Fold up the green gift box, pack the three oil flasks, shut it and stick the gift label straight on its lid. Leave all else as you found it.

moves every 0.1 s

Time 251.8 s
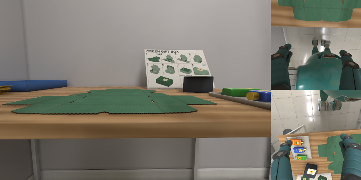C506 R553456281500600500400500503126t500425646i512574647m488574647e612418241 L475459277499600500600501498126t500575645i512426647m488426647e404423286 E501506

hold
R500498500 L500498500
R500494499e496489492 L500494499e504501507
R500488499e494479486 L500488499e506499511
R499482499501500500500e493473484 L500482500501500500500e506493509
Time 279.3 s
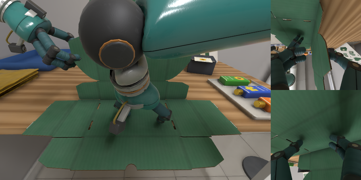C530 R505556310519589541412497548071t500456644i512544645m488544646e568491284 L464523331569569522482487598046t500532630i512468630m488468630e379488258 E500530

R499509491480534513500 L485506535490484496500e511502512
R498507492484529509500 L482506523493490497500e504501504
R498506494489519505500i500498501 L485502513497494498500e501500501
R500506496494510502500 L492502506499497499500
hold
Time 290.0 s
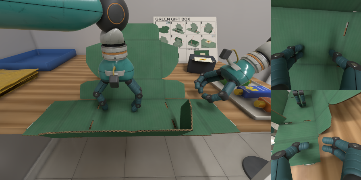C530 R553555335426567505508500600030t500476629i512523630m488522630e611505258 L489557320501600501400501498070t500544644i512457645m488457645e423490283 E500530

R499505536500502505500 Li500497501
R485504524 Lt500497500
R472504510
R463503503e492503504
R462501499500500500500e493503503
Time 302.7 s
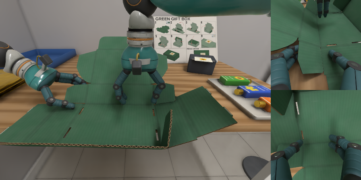C530 R502552321501600499400501505069t500456644i512543645m488542645e567488285 L453556332582558496486513402070t500544644i512456645m488457645e393506262 E500530

R500520501 L500506497t500508500
R501512501 L501504497
R503505502500500500500 L504503498
R507503503 L507503500
R511503506500499500500 L510504501t500503501
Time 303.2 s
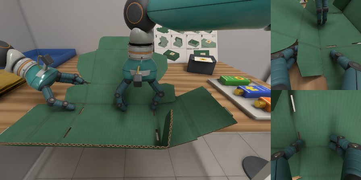C530 R503557322500600500400500504069t500457644i512544645m488542645e567491284 L455556331581558496485513402074t500548644i512457645m488457645e393506262 E500530

R514502508t500499500 L514504502
R515502509500499500500 L516504503t500500501
R515502509500498500500 L517505503
R515502509 L517505503t500499500
R514502509500499500500i500500501 L516505503501499500500t500498500
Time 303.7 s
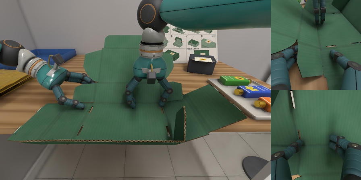C530 R510557326500600500400500501070t500456644i512543645m488543645e571490284 L462556333581558495485513402073t500547644i512457645m488457645e396507264 E500530

R512502508500499500500 L514505502
R510502506 L511505502t500498500
Rm500501501 L507507501
L502509500t500499500
R501503501 Lt500499501i500500501
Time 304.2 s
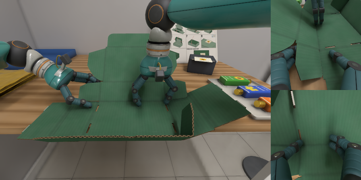C530 R514557328500600500400500499071t500456644i512544646m488543645e573490284 L466556334582557496486513402071t500545644i512457645m488457645e398507265 E500530

Ri500499500 Lt500499501
Lt500499501
L501509500i500500499
R501501501t500504496i500495494m500496494 Li500500499
R499493499499500499500t500509492i500487485m500488485
R499483498499502500500t500512486m500488486e502488503 Lt500499500
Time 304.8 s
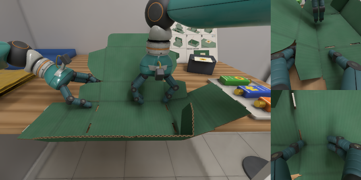C530 R514555328500600500400500500054t500462638i512533636m488533636e573490284 L466556333582557495486512402070t500544644i512457645m488457645e398507265 E500530

R507476501497516504500t500512493i500499501m500499501
R519476504493530508500t500513496i500494502m500494502
R525478507490537510500t500496502i500498497m500498497
R526480508489539511500t500493499i500499494m500499494 Lt500499501
R525483509489539512500t500496497i500502496m500502496
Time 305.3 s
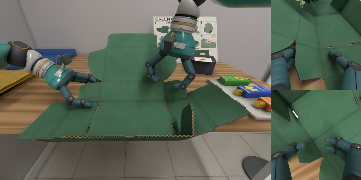C530 R524543330481598491419489557045t500467632i512530632m488530631e585486281 L466556333582557495486512402070t500544644i512457645m488457645e398507265 E500530

R526485509488540513500i500501499m500501499
R525489508486540514500e528504486
R524493508485539514500e526505485
R522498507484538513500e523509485
R520503505483536512500e521512484
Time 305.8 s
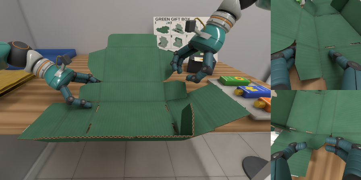C530 R536539334450586492482499598044t500469630i512530631m488530631e599490274 L466556333582557495486512402070t500544644i512457645m488457645e399507265 E500530

R517508503483534511500e519513484
R515510502483532509500
R511512500485527507500
R507512500488521506500
R504510500492513504500
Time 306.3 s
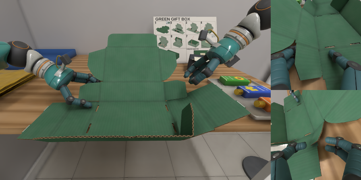C530 R542544334436577499529526592044t500469630i512530631m488530631e607496266 L466556333582557495486512402070t500544644i512457645m488457645e398507265 E500530

R502505500496506502500
hold
hold
R500501501 Lt500498501
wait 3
R500501501
R500502501 Lt500499500
hold
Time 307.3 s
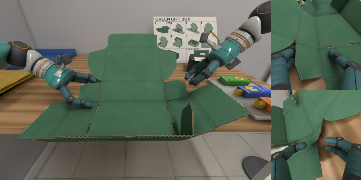C530 R542545334435576499532528591044t500469630i512530631m488530631e608497265 L466556333582557495486512402069t500544644i512457645m488457645e398507265 E500530

hold
hold
R494509501
R487518502
R485519502
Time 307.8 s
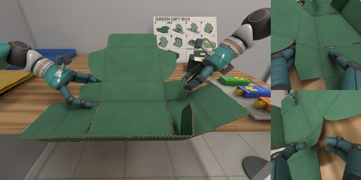C530 R538550334435576499532528591044t500469630i512530631m488530631e606499266 L466556333582557495486512402070t500544644i512457645m488457645e398507265 E500530

R487514501
R490505497
R492497494
R493492491502498500500
R494492487505494500500
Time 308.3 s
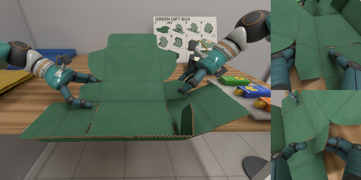C530 R533549331435576500530525592044t500469630i512530631m488530631e605501265 L466556333582557495486512402070t500544644i512457645m488457645e398507265 E500530

R489492483512485500500
R483494480518478499500
R476497482516480495500i500499499e499496503
R471502487511486491500e490493512
R468506495505493489500
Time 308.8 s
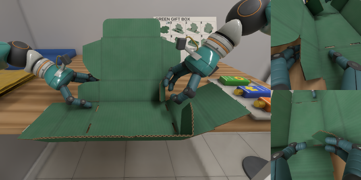C530 R522548322443582500501501600044t500469629i512530630m488530631e606499265 L466556333582557495486512402070t500544644i512457645m488457645e398507265 E500530

R469510500501498489500
R476510505
R484509507500500498500
R493506506
R501502503
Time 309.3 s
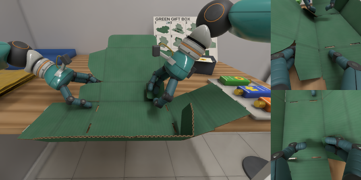C530 R513552324450586500500500600044t500469629i512530630m488530631e596499272 L466556333582557495486512402070t500544644i512457645m488457645e398507265 E500530

R520495497500500503500 Lt500498501
R540488492500500506500i500500501
R553486494499500508500
R555487498499499509500
R550487498500499510500 Lt500499501
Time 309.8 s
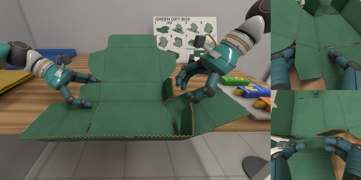C530 R536545321439579500500500600044t500469629i512530631m488530631e611498261 L466556333582557495486512402069t500544644i512457645m488457645e398507265 E500530

R541487496500500509500
R527491497500500506500e516494485
R513496499499500503500
R504499500
hold
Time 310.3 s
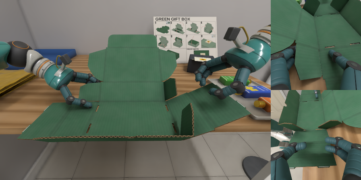C530 R546541320433574500500500600044t500469629i512530631m488530631e619496254 L466556333582557495486512402070t500544645i512457645m488457645e399507265 E500530

R500501501500500500500
hold
R502499499500501500500t500497501i500504501m500503501 Lt500499500
R509489490500506503500t500494507i500512513m500512513
R519480479500511506500t500482515i500519515m500519515
R530484470500515511500t500483514
R536496465499517516500i500508504m500508504e534488434
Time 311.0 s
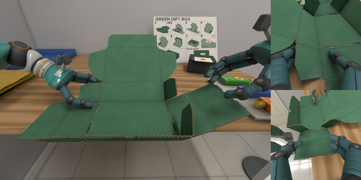C530 R554535312427568511515501599078t500453643i512548645m488548645e630493239 L466556333582557495486512402070t500544644i512457645m488457645e399507265 E500530

R533514466498515521500t500496502e523501436
R526527469498512523500
R509534472496510525500t500499499
R490535475495508527500
R477528481495505524500
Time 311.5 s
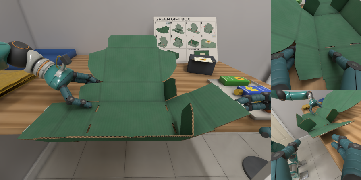C530 R561547295409533526533518593085t500449645i512550646m488551646e633506211 L466556333582557495486512402070t500544644i512457645m488457645e399508265 E500530

R472518488496502518500
R478509494497501511500
R488505497498500505500
R495502499499500502500
R498501501
